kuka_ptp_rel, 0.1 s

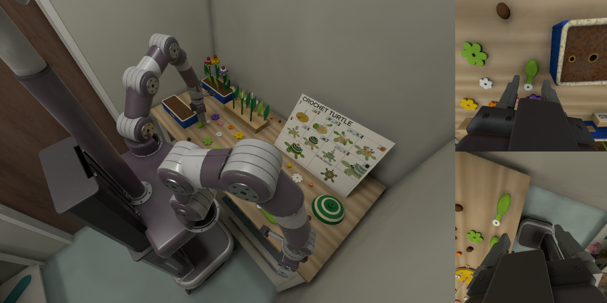R joints 62 4 48 105 0 23 0, 200 -453 121, 0 -1 -100, -88 -47 0, 94. L joints 24 38 22 98 1 21 141, 415 344 61, 1 0 -100, 24 97 0, 48. Torso joints 749. Base. Camera -6 -453 876, 37 49 -79, 76 -64 -4

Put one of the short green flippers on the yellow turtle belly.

L: PTP_REL {A1 0.09, A2 0.19, A3 0.27, A4 0.09, A5 0.02, A6 -0.55, A7 -0.11}
